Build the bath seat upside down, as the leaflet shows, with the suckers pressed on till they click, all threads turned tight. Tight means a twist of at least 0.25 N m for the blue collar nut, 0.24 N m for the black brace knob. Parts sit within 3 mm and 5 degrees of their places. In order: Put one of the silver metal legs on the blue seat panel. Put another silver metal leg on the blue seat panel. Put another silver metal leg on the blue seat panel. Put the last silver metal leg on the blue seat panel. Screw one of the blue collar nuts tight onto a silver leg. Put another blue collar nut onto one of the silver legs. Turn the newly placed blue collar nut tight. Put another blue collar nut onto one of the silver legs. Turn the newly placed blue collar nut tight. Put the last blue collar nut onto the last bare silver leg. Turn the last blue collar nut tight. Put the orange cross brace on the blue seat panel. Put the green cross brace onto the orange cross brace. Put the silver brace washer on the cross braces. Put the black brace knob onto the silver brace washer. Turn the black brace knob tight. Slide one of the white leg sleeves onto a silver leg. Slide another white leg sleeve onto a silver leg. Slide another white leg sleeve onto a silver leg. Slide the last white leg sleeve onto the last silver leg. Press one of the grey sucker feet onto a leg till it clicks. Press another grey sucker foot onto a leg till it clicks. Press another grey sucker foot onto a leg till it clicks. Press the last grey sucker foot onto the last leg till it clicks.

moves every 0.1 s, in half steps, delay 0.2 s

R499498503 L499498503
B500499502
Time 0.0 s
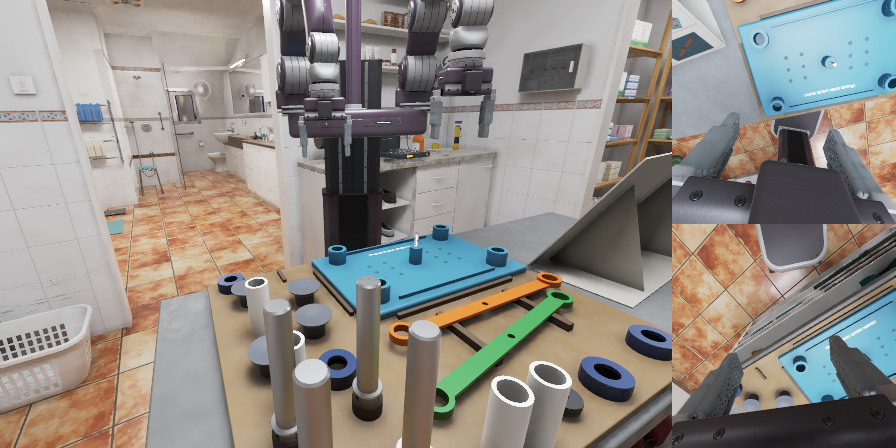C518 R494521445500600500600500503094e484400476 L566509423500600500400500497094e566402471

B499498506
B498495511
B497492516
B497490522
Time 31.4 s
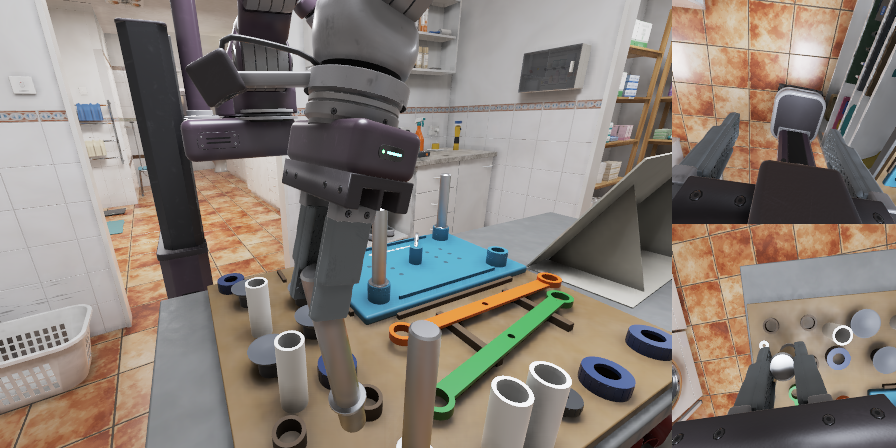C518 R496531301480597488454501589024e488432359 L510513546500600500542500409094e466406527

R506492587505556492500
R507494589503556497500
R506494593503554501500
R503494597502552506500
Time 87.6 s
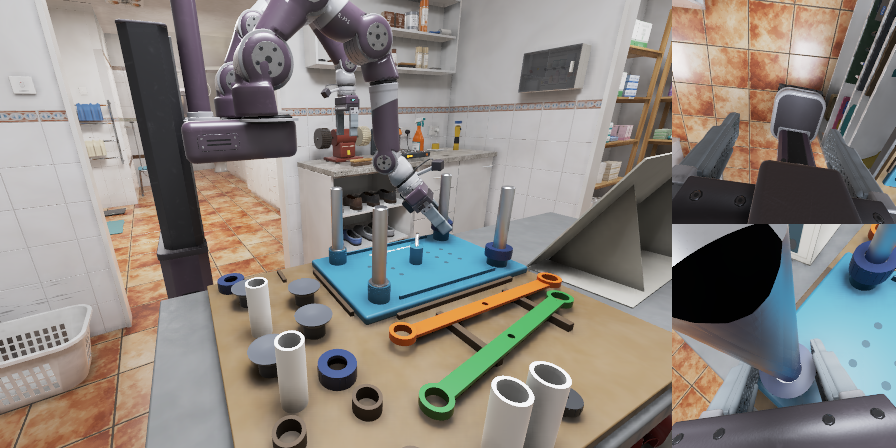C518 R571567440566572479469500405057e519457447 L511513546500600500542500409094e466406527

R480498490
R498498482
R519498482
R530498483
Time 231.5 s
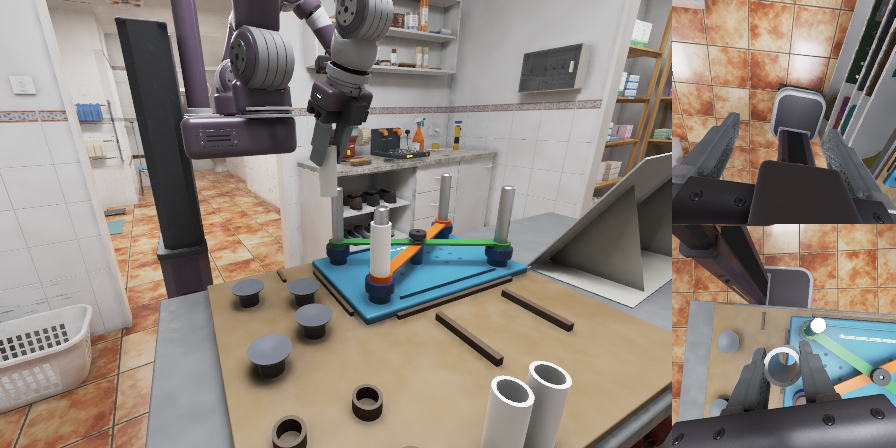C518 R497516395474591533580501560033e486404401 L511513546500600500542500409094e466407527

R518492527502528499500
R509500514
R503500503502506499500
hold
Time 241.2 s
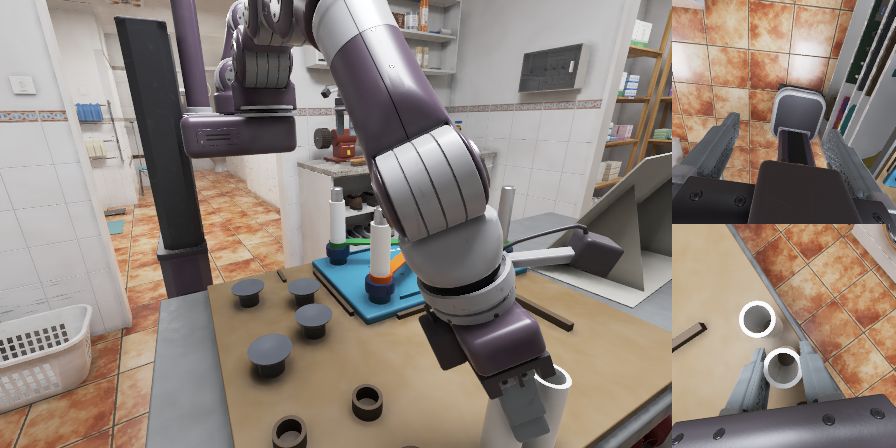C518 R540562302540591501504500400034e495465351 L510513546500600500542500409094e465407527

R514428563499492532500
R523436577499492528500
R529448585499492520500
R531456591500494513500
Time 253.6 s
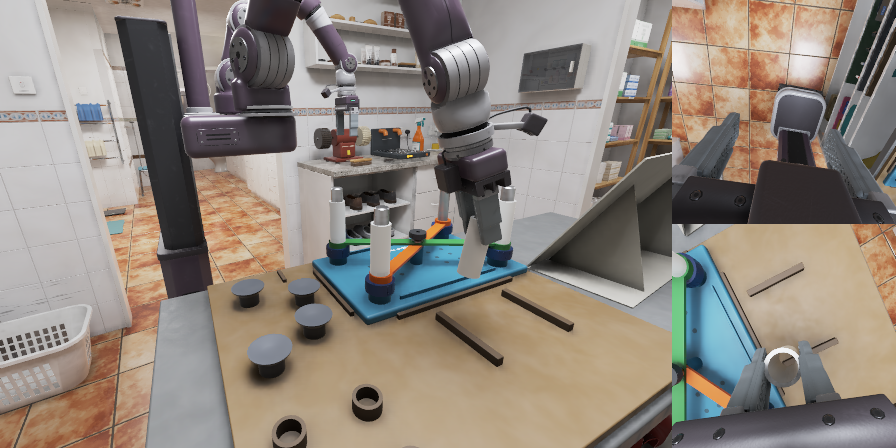C518 R555541361528596504517499402032e509428382 L511513546500600500542500409094e465407527

R506458604502490499500
R505458607501490497500
R506458606503492497500
R506458606504492494500
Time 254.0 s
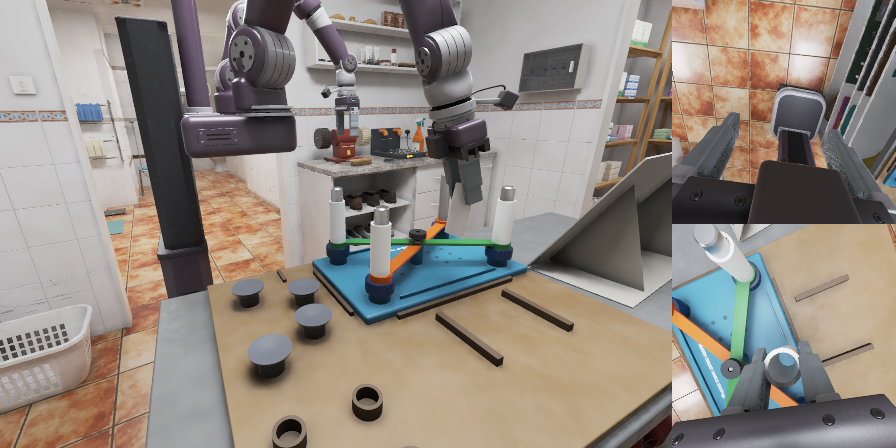C518 R557532383528596505523499403032e509418396 L511513546500600500542500409094e465407527

R508456605504492494500e477472559
R508456605504492494500e475474556
R508456605505490492500
R508456605505490490500
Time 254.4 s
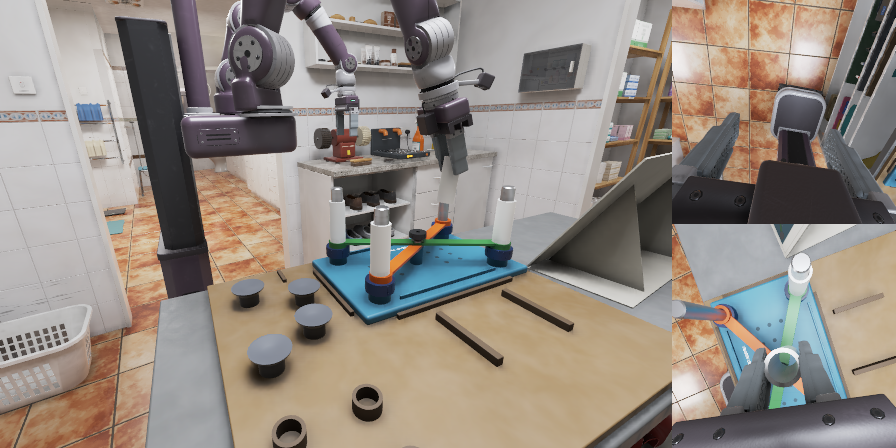C518 R560523406531595508529499404032e505410410 L511513546500600500542500409094e465407527

R510458603505492490500
R509460597505492492500
R508468576506494494500
R506476551504496494500
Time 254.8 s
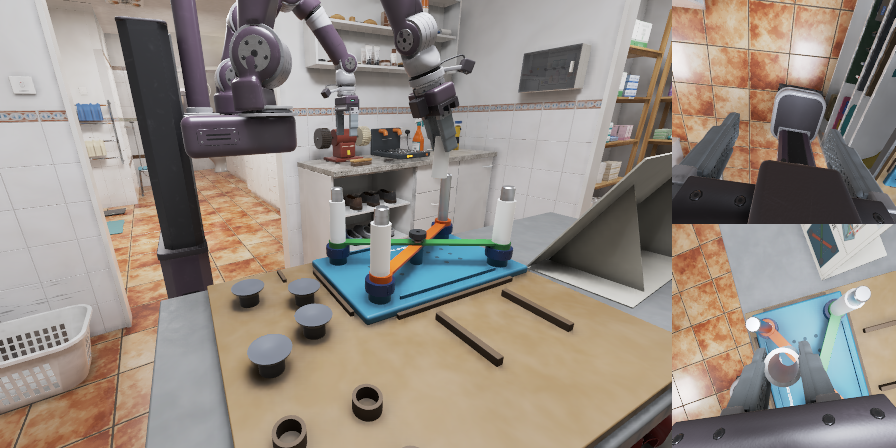C518 R562515428537592512534498406032e500405421 L510513546500600500542500409094e465407527

R503486526
R499494509
hold
hold
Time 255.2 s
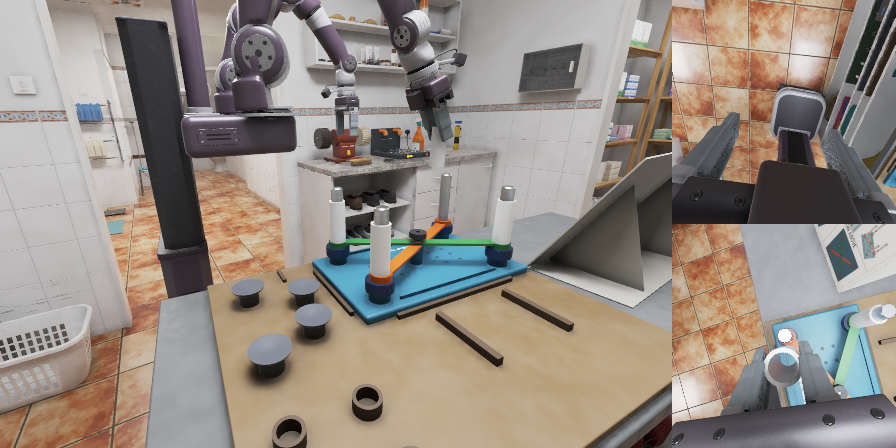C518 R563511438539591515537499407032e498402426 L510513546500600500542500409094e465407527

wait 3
R497498499
hold
hold
R515506505
R530514513
R533518516
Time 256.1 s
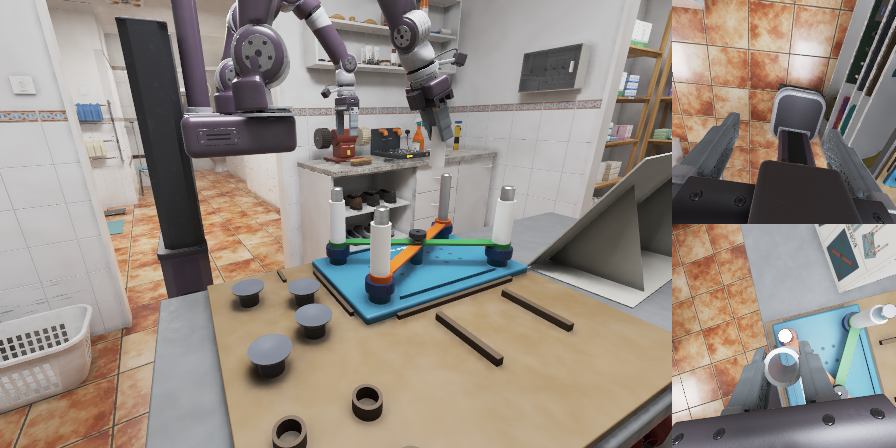C518 R563511438539591515537499407032e498403426 L510513546500600500542500409094e465407527

R528518513
R515520507501500497500
R503520501
R496520499
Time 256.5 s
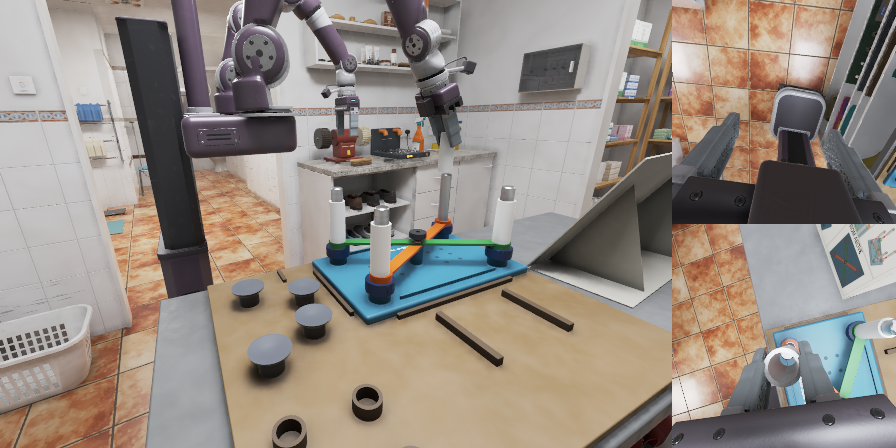C518 R570515441539591515537500407032e505406428 L511513546500600500542500409094e465407527

R497518499
R497512499
hold
hold
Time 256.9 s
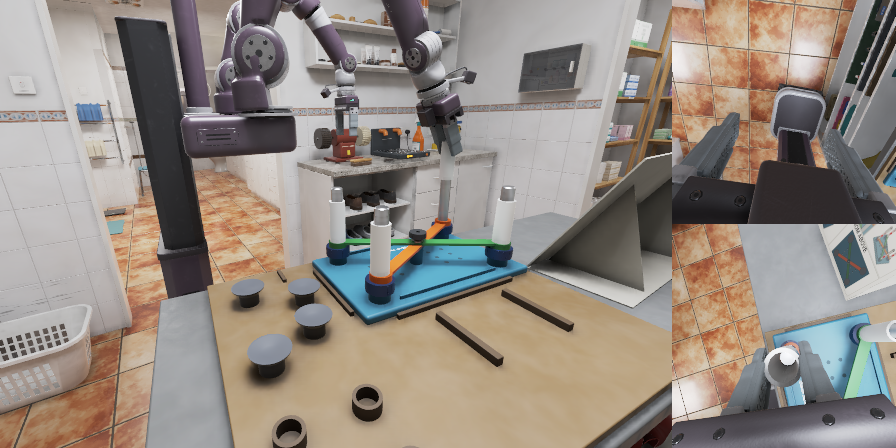C518 R571520441540590515537500407032e506411428 L510513546500600500542500409094e465407527

hold
hold
hold
R498516501
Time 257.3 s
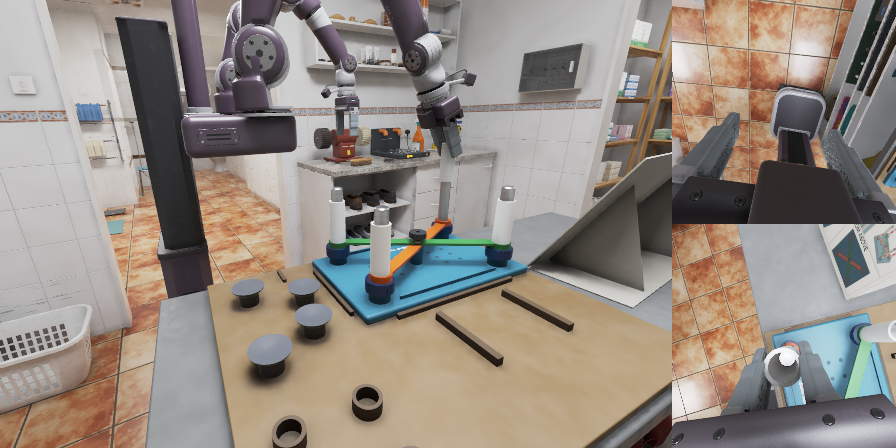C518 R571521441540590515537500407032e506412428 L511513546500600500542500409094e465407527

R497536499
R499554498
R500564500
R498570501
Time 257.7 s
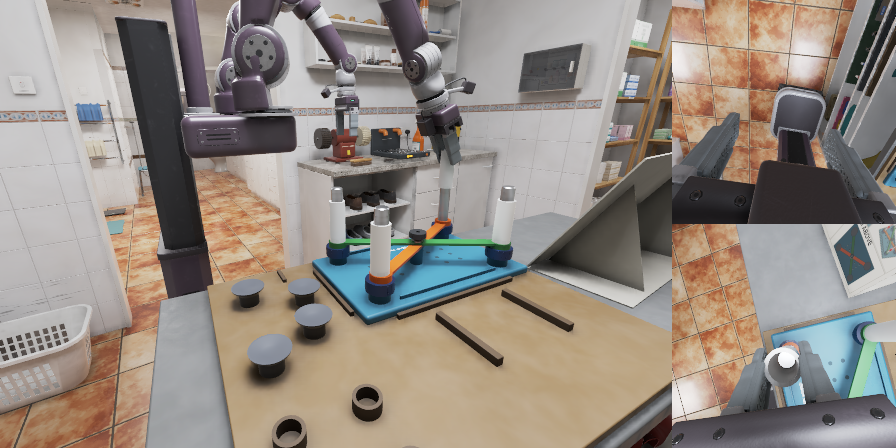C518 R571526441540591515537500407032e507415428 L511513546500600500542500409094e465407527

R500566500
R500552500
R500538500
R500522500
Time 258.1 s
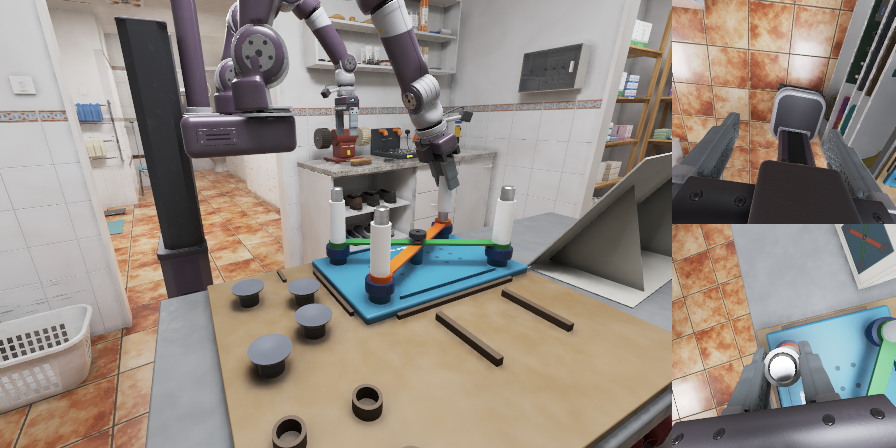C518 R570542441539591515537500407032e508430428 L510513546500600500542500409094e465407527

R500512500
hold
hold
hold
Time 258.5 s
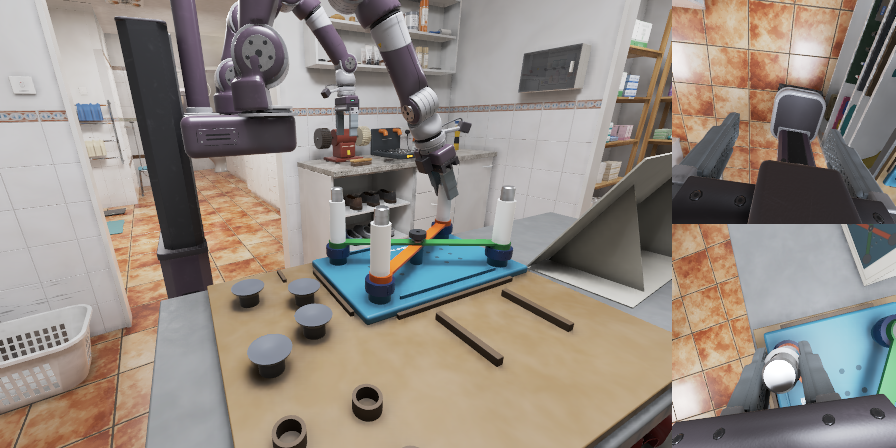C518 R570546441540590515537500407032e508436428 L510513546500600500542500409094e465407527

R500500500500500500540
R500500500500500500540
R497500499500500500530
hold
hold
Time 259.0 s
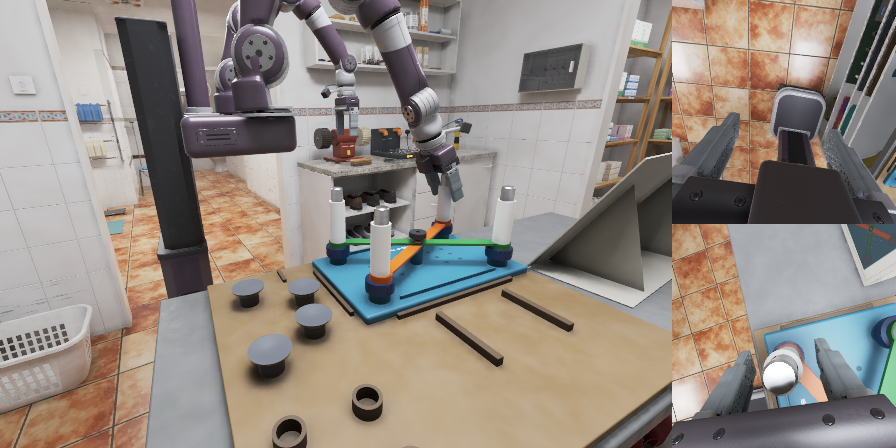C518 R571547441540590515537500407073e509436428 L511513546500600500542500409094e465407527

hold
R498488501
R498468501
R492444495499500503500
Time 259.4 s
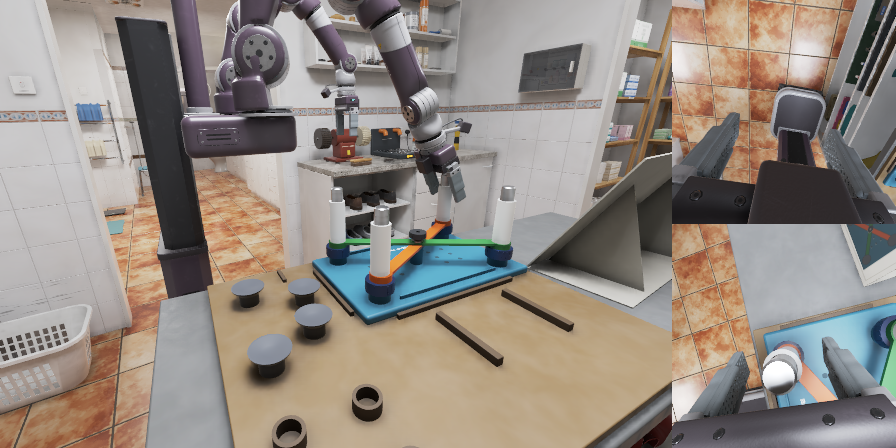C518 R571546441540590515537500407080e508436428 L510513546500600500542500409094e465407527

R477424485498500505500
R455430469494500513500
R429456449491502527500
R411482436489504534500e534432481 Le500502500
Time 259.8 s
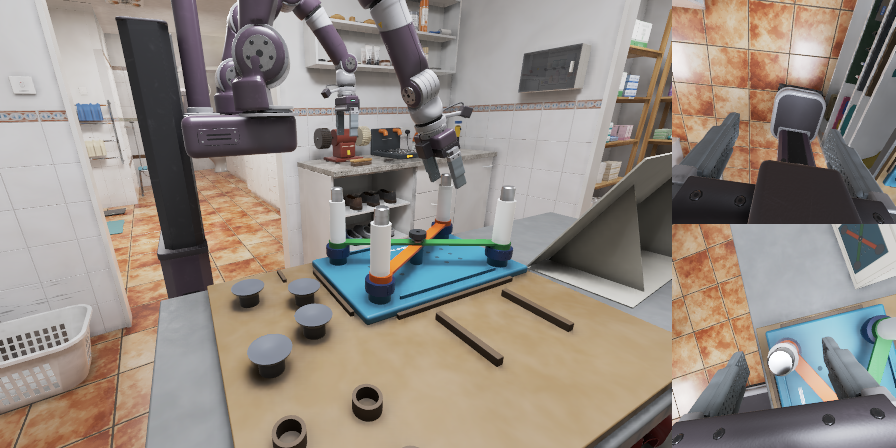C518 R569535439539591515537499407080e507424427 L511513546500600500542500409094e465407527

R405500432489506534500
R405504430488506532500
R403506431491504527500e504482469
R403504431491504522500e485490465
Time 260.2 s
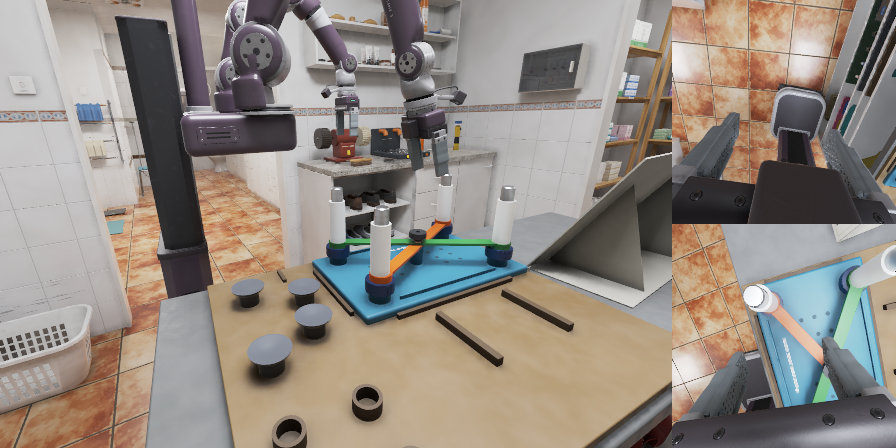C518 R552529427519598507534500406080e511409423 L511513546500600500542500409094e465407527

R403502431493506517500
R405500432496506512500
R410502435496504508500e463494456 Le503500501
R412500434497504503500
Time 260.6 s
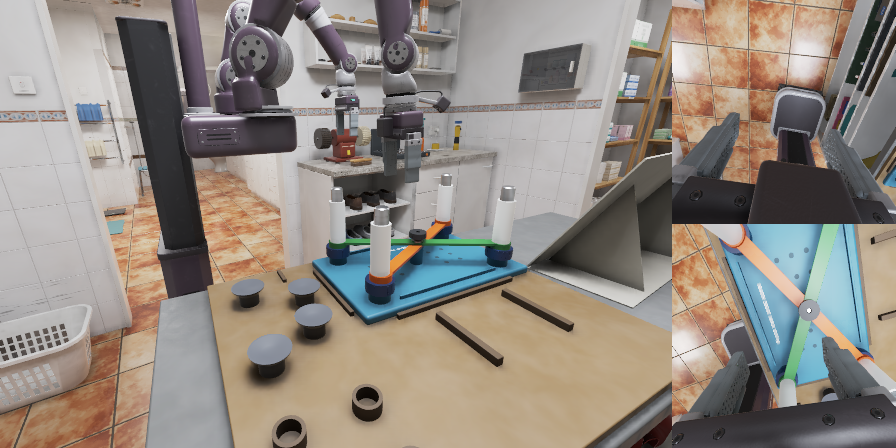C518 R533530412504600502531500405080e509405415 L511513546500600500542500409094e465408527

R415500435500504500500
R415500435501504496500
R412504434501504491500
R412512438502504487500
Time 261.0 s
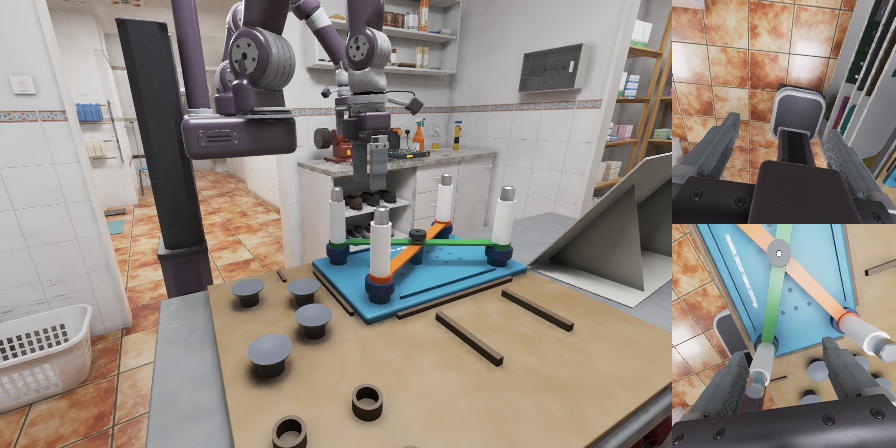C518 R515530398502600501528501404080e499404405 L511513546500600500542500409094e465408527

R416518439502506487500
R426532442502506487500
R436552447503504484500e460552448 Le500498500
R453574459501504485500
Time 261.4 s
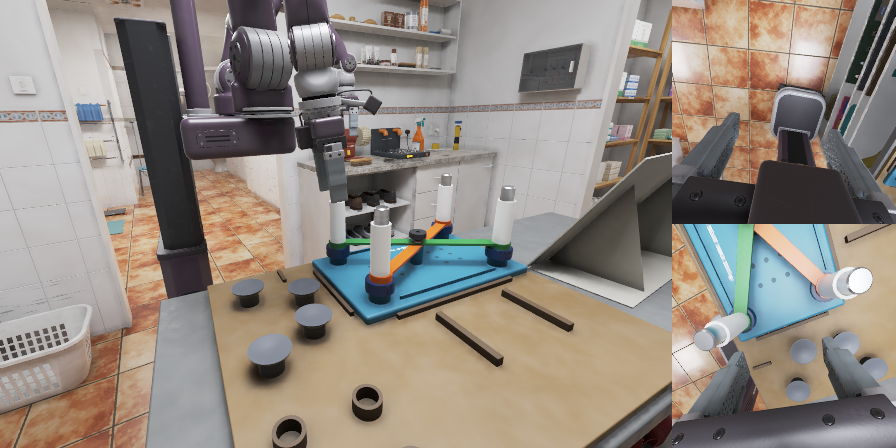C518 R496531384512599504525501403080e476409403 L510513546500600500542500409094e465408527

R472592474500504489500
R487598488500502494500e492588443 Le500498500
R494598496
R496586499e504576464 Le500498500
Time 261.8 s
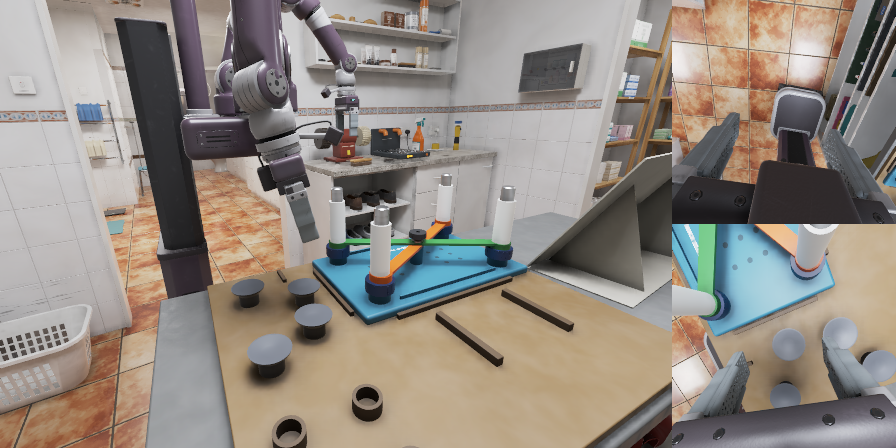C518 R486547375524597506522501402080e469424394 L510513546500600500542500409094e465408527

R496562501
R496536501e500534489 Le500498500
R498514501e502514493
Re501502497
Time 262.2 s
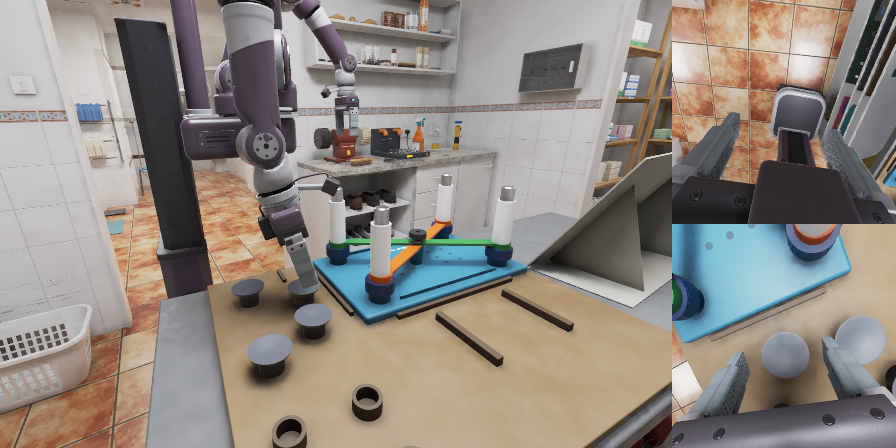C518 R486565375525597507522501402080e469441384 L510513546500600500542500409094e465407527

hold
hold
R494518500e498518494 Le500498500
R492536501499502498500e496534484 Le500496500
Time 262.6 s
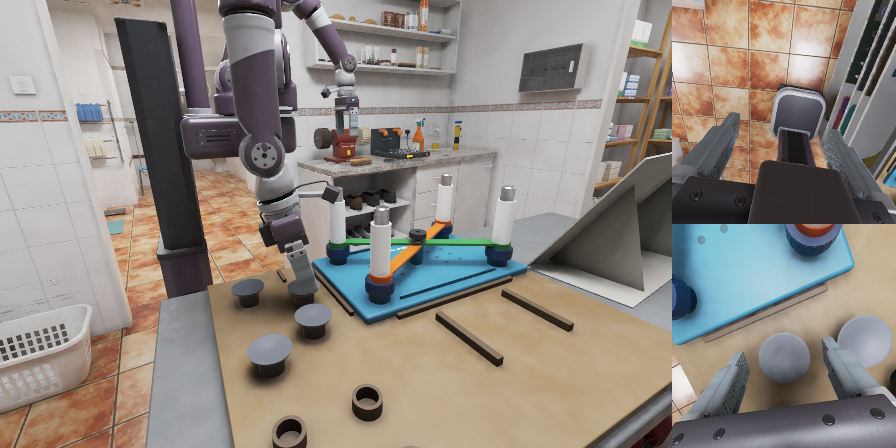C518 R486567375525597506522500402080e470442383 L510513546500600500542500409094e465407527

R494538502e498536482 Le500496500
R496530501e502530487 Le500496500
R498516501498500501500e504516492
Re504504499
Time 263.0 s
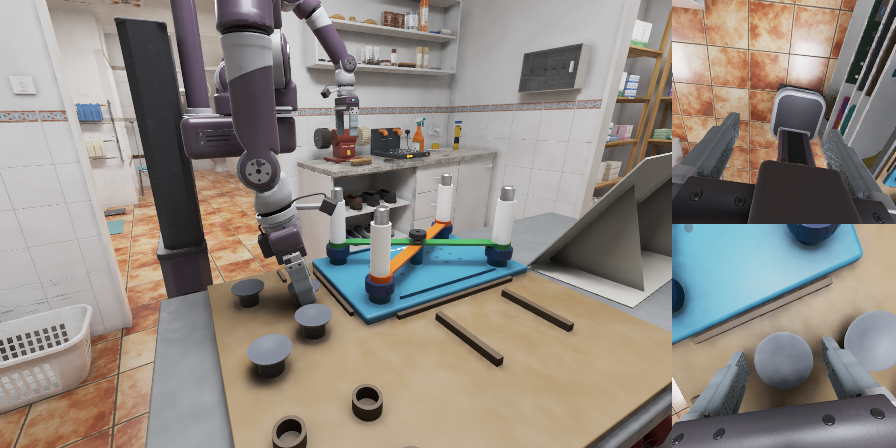C518 R485573375526596506521500402080e469448380 L510513546500600500542500409094e466407527

hold
hold
R498500501500500500460
R498500501500500500460
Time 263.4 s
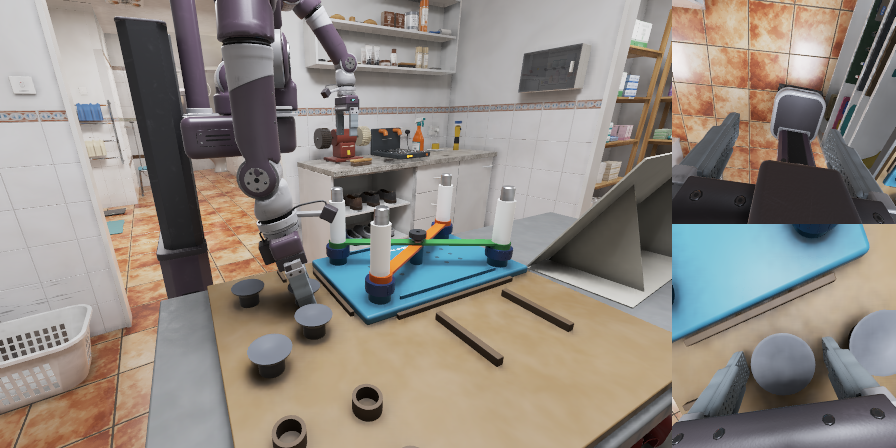C518 R485576375525597505521499402080e469450379 L510513546500600500542500409094e466407527

R498498501500500500460
R500498500500500500490
R501496502500500500490
R501478504500500500490
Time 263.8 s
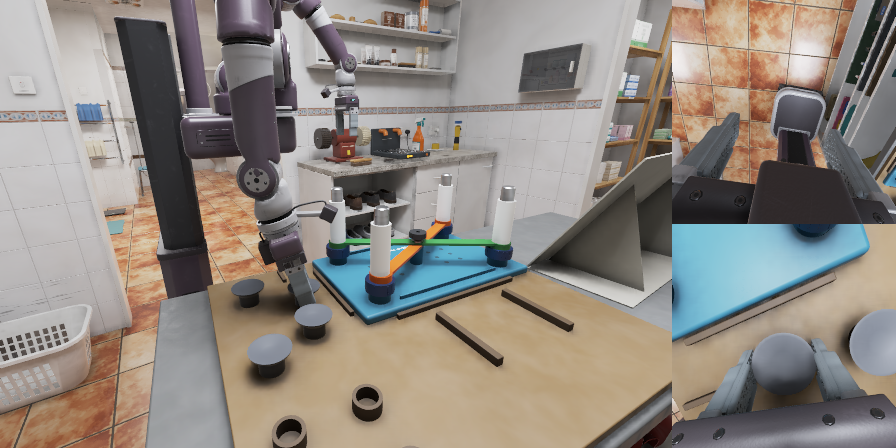C518 R485576375525597505521499402058e469450379 L510513546500600500542500409094e466407527

R506456506
R526438518500498500500e526440508 Le499500498
R549432535502496499500
R569438545501494497500
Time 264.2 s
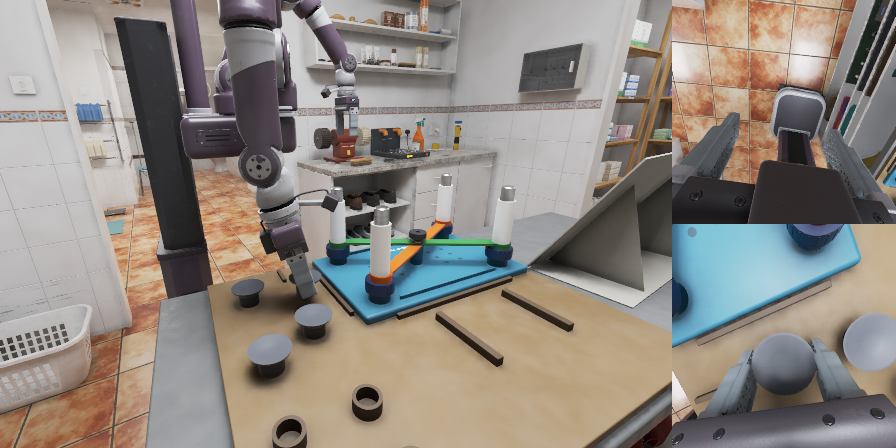C518 R486571376525597504521499402058e470446380 L510513546500600500542500409094e466407527

R580448552501494497500
R585454554501494497500
R587456554501494497500
R588456549503494497500
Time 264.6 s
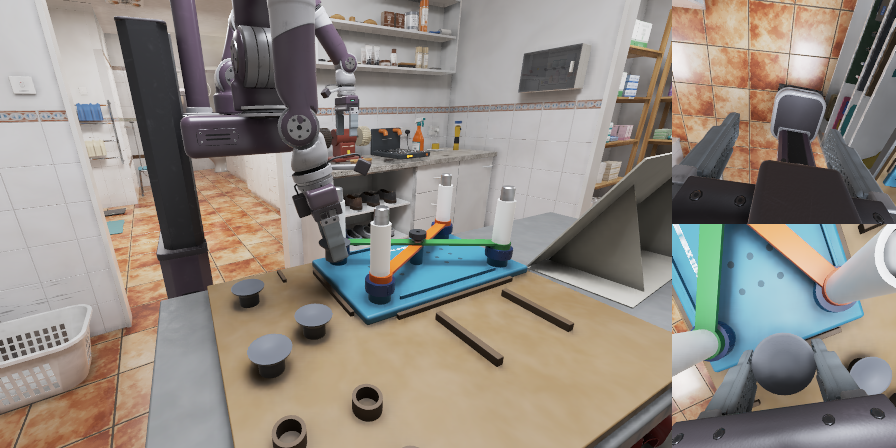C518 R502557385524597505524499403058e481432389 L510513546500600500542500409094e466407527

R588456543504494499500
R592456537504494499500
R594454532
R596454525501496497500
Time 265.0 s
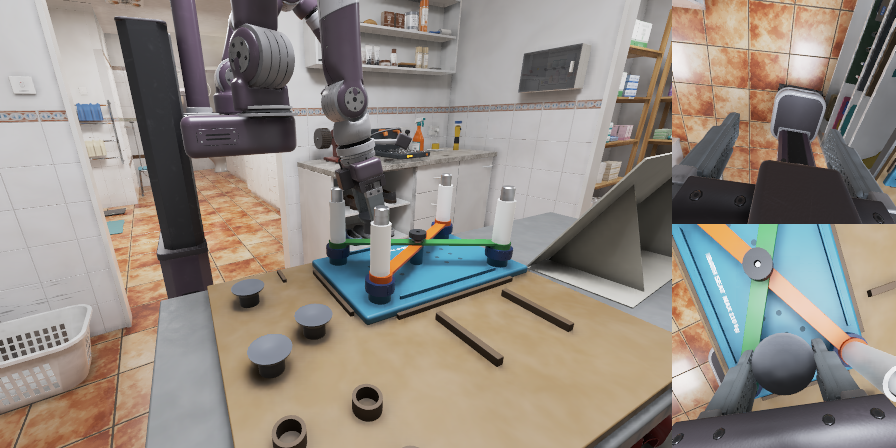C518 R521547395524597506528499404058e494424399 L510513546500600500542500409094e466407527

R598454518501494497500
R598456512501494497500
R593458505502494499500
R591460499
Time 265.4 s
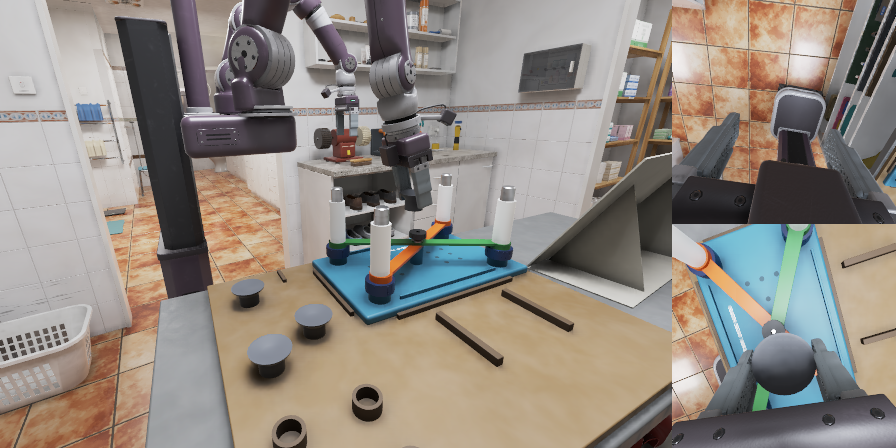C518 R543538400524597507531499405058e508416403 L511513546500600500542500409094e466407527

R590460497501496497500
R590460495499496498500
R590456495499496498500
R577462496499496498500
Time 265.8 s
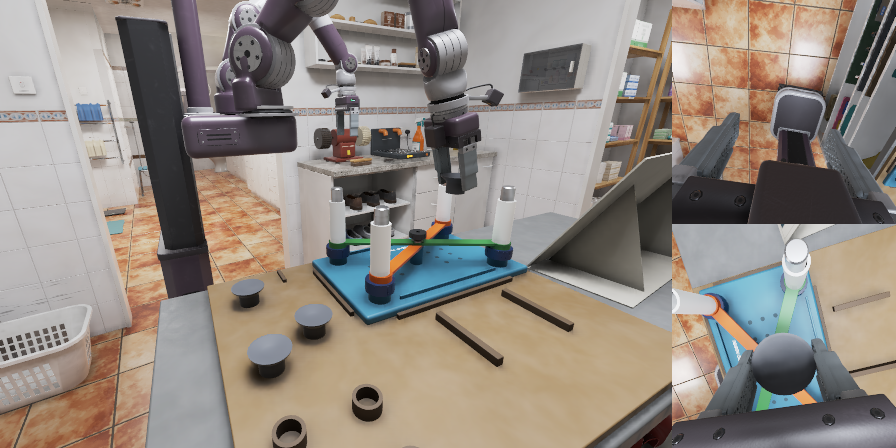C518 R563530400524597509535500406058e517411405 L511513546500600500542500409094e466407527

R558472496
R533482499
R513492500
hold
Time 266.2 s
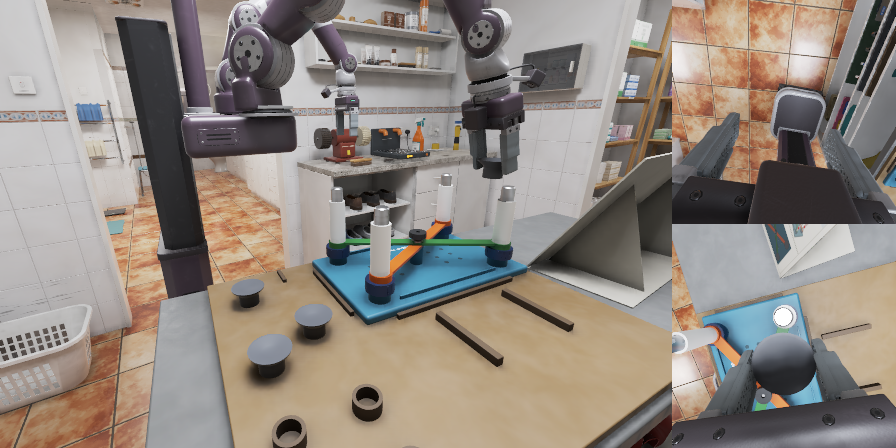C518 R578523398524597509537500407058e520413406 L511513546500600500542500409094e466407527

R496496501
hold
hold
hold
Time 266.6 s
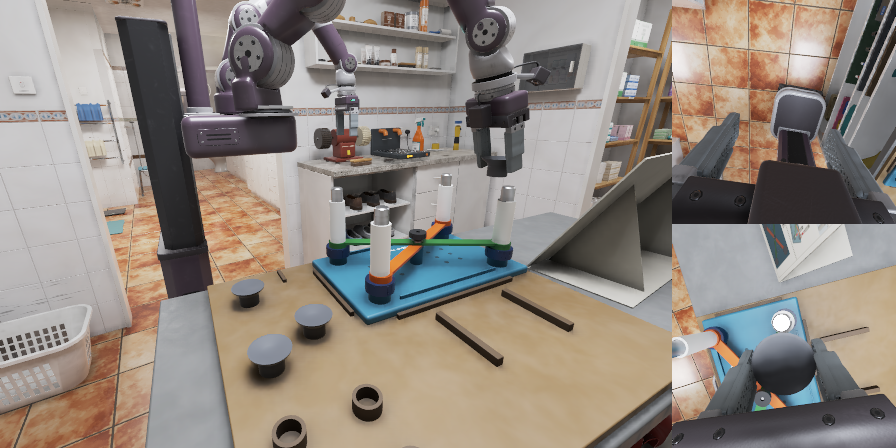C518 R579523398524597509537500407058e520414406 L510513546500600500542500409094e466407527

hold
R497498503
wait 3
R515504505
R532512512
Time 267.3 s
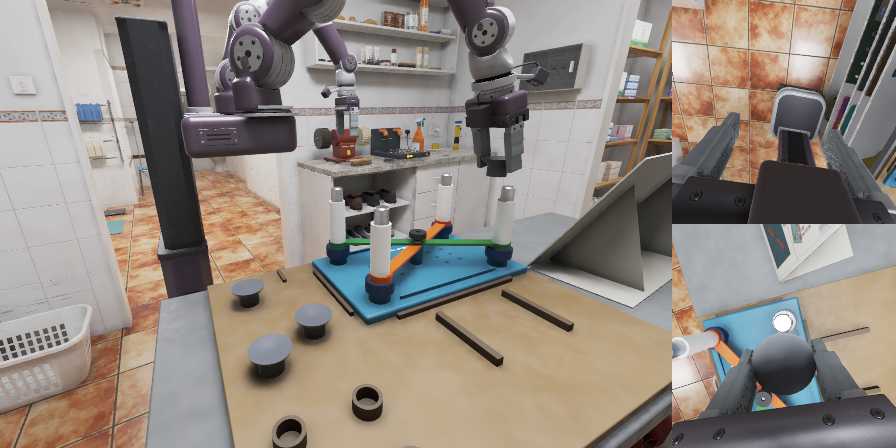C518 R579523399524597509537500407058e520414407 L511513546500600500542500409094e466407527

R537518514
R533522514
R518522508
R503522503
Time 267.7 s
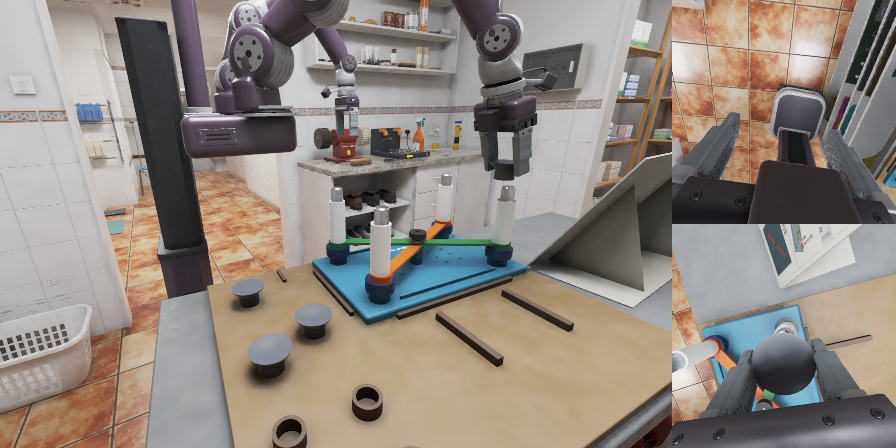C518 R585526401524597509537500407058e525418407 L511513546500600500542500409094e466407527

R497522499
R497522499
R498520501
R496516501
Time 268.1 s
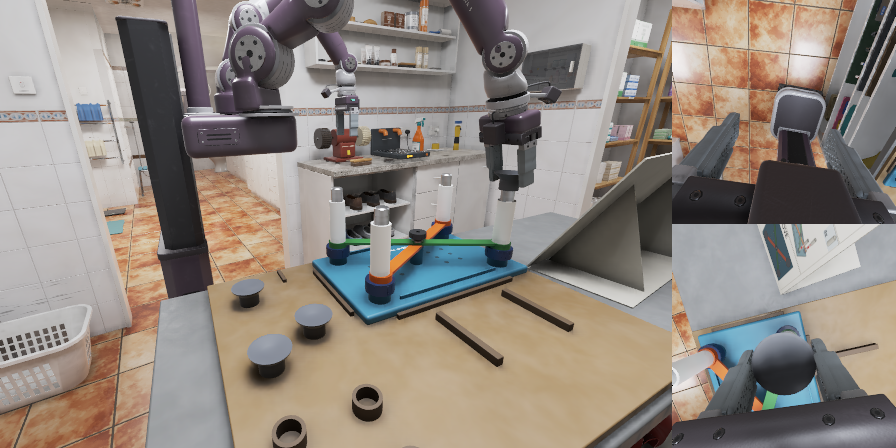C518 R587531402524597509537500407058e528422407 L511513546500600500542500409094e466407527

R496514501
R496520501
hold
R498520501
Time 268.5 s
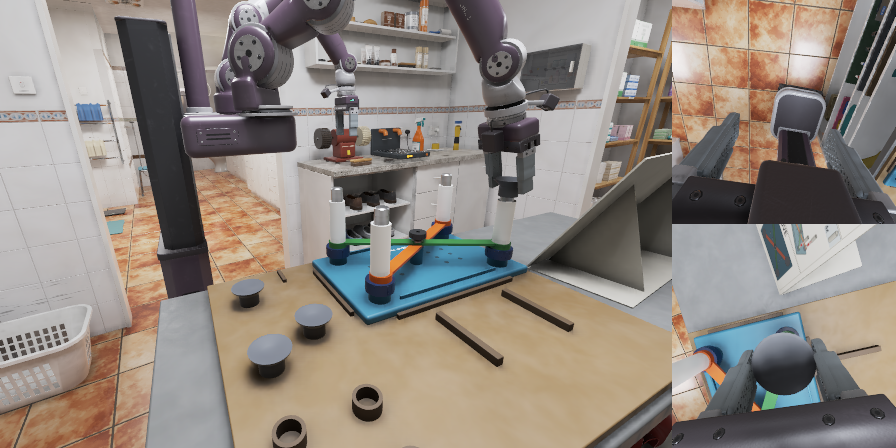C518 R587534401525596509537499407058e529424407 L510513546500600500542500409094e466407527

hold
hold
R498514501
R498506501
R496500501
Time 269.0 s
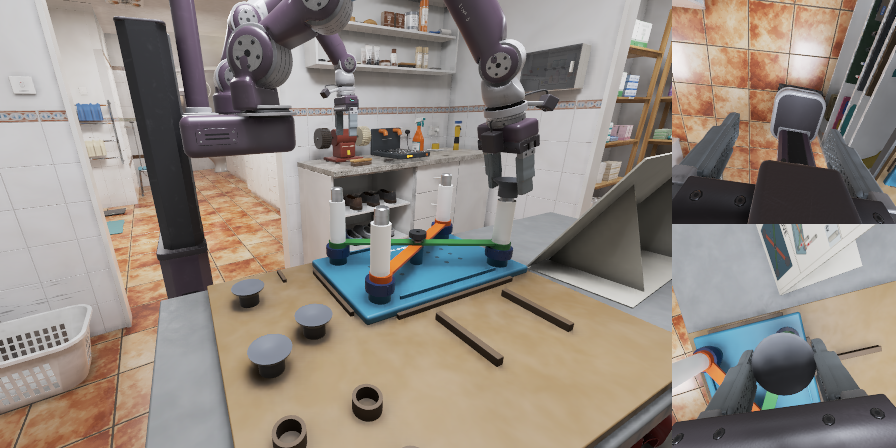C518 R587534402525596509537499407058e530425407 L510513546500600500542500409094e466407527

R496496501
R498494501
hold
hold
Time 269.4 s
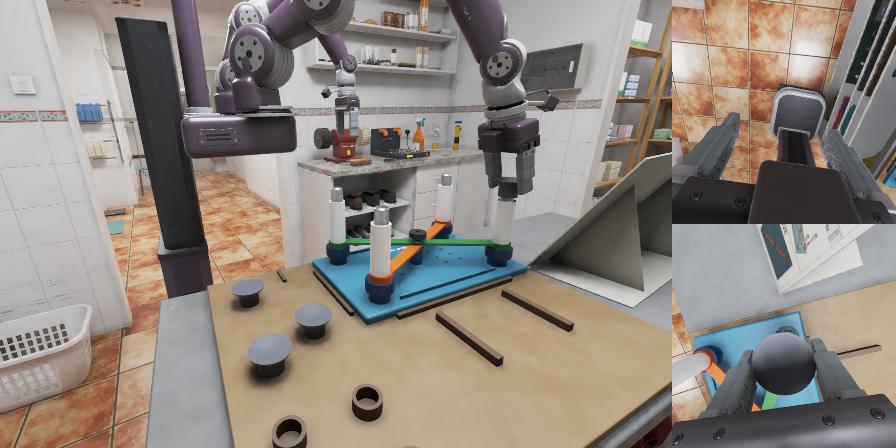C518 R587534402524597509537499407058e529424407 L511513546500600500542500409094e466407527

hold
R496498501
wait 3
R496498501500500500521
hold
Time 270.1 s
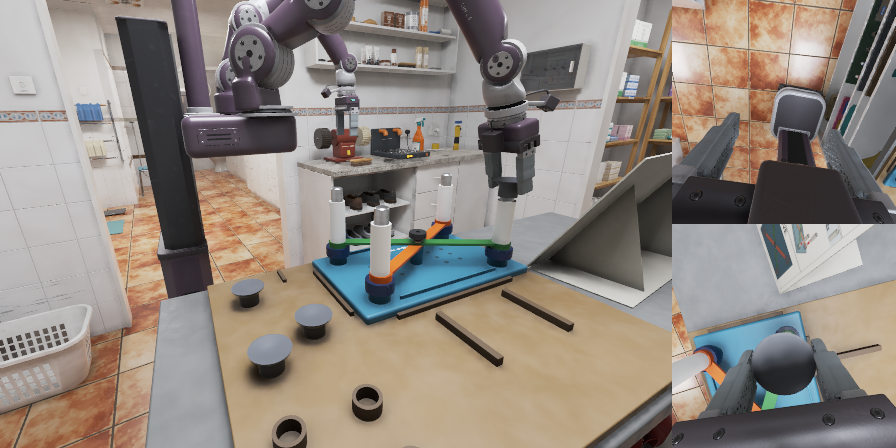C518 R587534401524597509537499407058e529424407 L511513546500600500542500409094e466407527

hold
hold
R498496501
R498478501
R495458498
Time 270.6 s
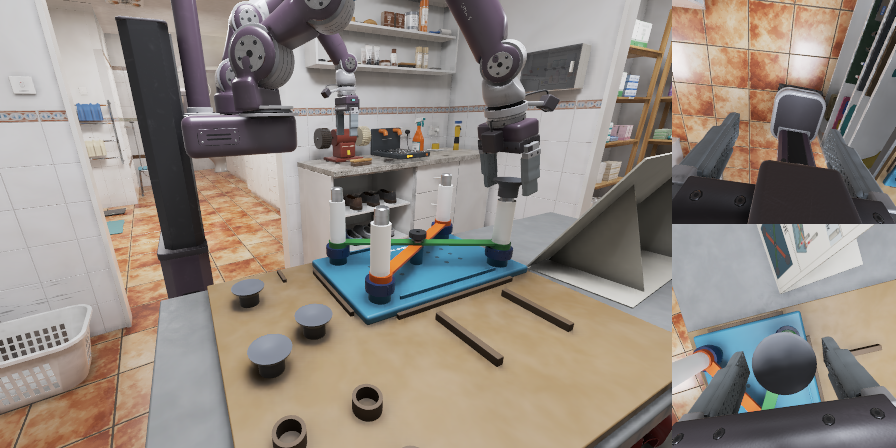C518 R587534402524597509537499407079e529424407 L511513546500600500542500409094e466407527

R472460476500498500500
R444476450499498503500
R427494433498500505500
R422508424498500507500
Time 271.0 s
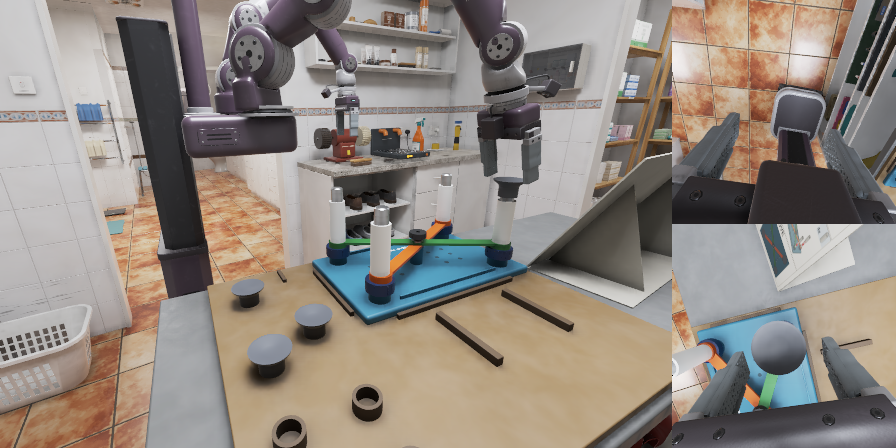C518 R584527398524597509537499407079e526419406 L511513546500600500542500409094e466407527

R419514423498500507500
R418516425498500507500
R416516426496500506500
R412518428496500508500
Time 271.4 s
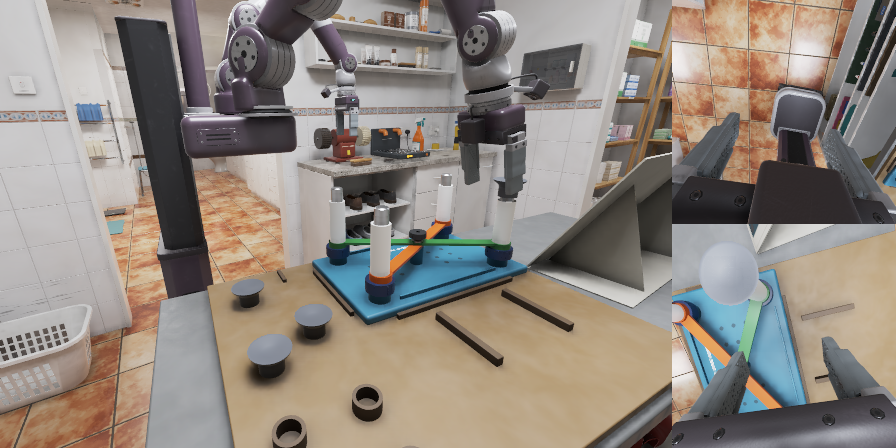C518 R567529382520598508537500407079e519416397 L511513546500600500542500409094e466407527

R411516430496500508500
R408516433496500508500
R407516438
R404516441496500506500
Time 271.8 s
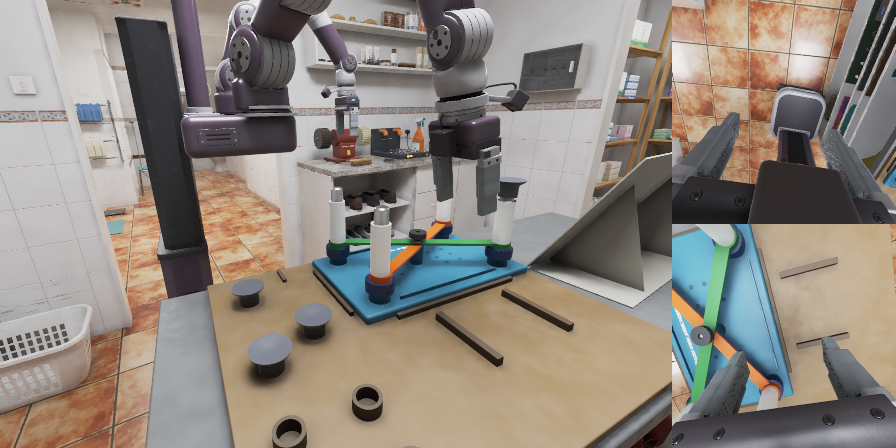C518 R549533366516599506537500407079e512416386 L511513546500600500542500409094e466407527

R401516444496498508500
R399516449496500508500
R396518453496500508500
R395516457496500508500
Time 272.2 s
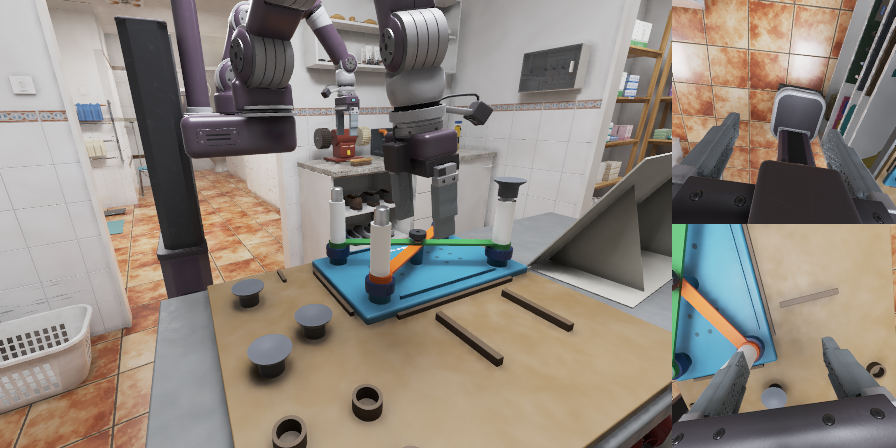C518 R529536353512599505538500407079e503416376 L511513546500600500542500409094e466407527

R395516461496500508500
R393516464496500508500
R392522467496500508500
R395530468498500507500
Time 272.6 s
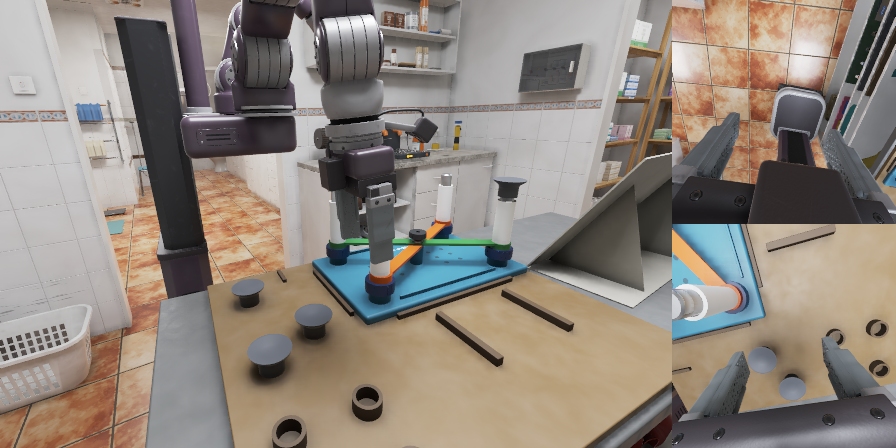C518 R506540344508600503538500407079e492417368 L510513546500600500542500409094e466407527

R401544468498500507500
R409558471496498508500
R431574480496498508500
R455586487496500508500
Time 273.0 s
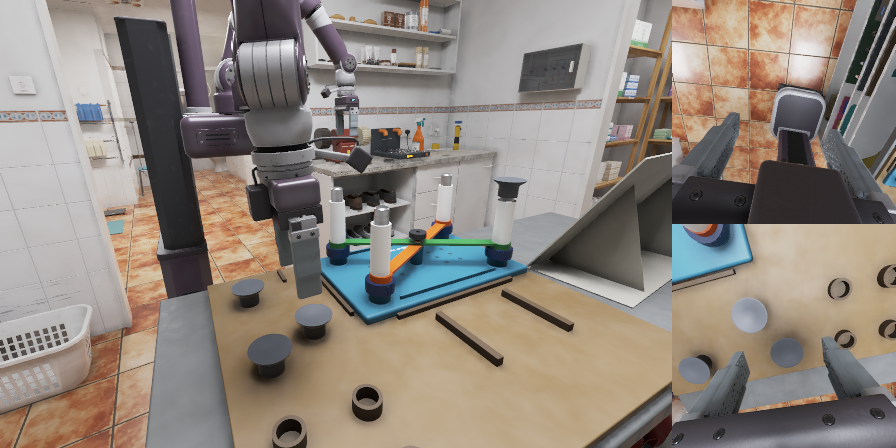C518 R485548337504600502538501407079e479423359 L510513546500600500542500409094e466407527

R476576494
R492556501
R497530503
hold
